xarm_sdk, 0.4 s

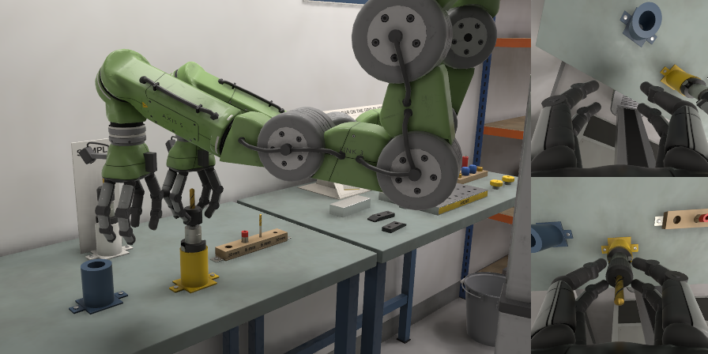R 528 51 1020, 0 0 -100, -37 -93 0, 35, tips 18 -25 147, 18 26 147, -18 25 147, -18 -25 147. L 516 242 1046, 0 0 -100, 18 -98 0, 57, tips 18 37 147, 18 -37 146, -18 -36 146, -18 36 146. Base. Camera -98 909 1362, 46 -85 -25, -88 -47 1
right.set_servo_cartesian([528.1, 51.5, 1020.1, -179.9, 0.0, -21.8])
right.set_gripper_position(235)
right.move_thumb(18.3, -25.4, 147.1)
right.move_index(18.4, 25.5, 146.6)
right.move_middle(-18.4, 25.3, 146.8)
right.move_ring(-18.4, -25.0, 146.7)
left.set_servo_cartesian([516.4, 241.6, 1045.8, -179.9, -0.1, 10.3])
left.set_gripper_position(387)
left.move_thumb(18.1, 36.6, 146.6)
left.move_index(18.4, -36.8, 146.5)
left.move_middle(-18.4, -36.4, 146.4)
left.move_ring(-18.4, 36.3, 146.3)
base.move(0.0, 0.0, 0.0)

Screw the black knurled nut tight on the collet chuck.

right.set_servo_cartesian([528.0, 51.5, 1019.6, -179.9, 0.0, -23.3])
right.set_gripper_position(143)
right.move_thumb(18.3, -19.1, 147.1)
right.move_index(18.4, 15.8, 146.6)
right.move_middle(-18.4, 15.1, 146.8)
right.move_ring(-18.4, -15.3, 146.7)
left.set_servo_cartesian([516.1, 241.6, 1046.0, -179.9, 0.0, 10.2])
left.set_gripper_position(390)
left.move_thumb(18.0, 36.8, 146.6)
left.move_index(18.4, -37.2, 146.5)
left.move_middle(-18.4, -36.7, 146.4)
left.move_ring(-18.4, 36.4, 146.3)
base.move(0.1, -0.1, 0.0)
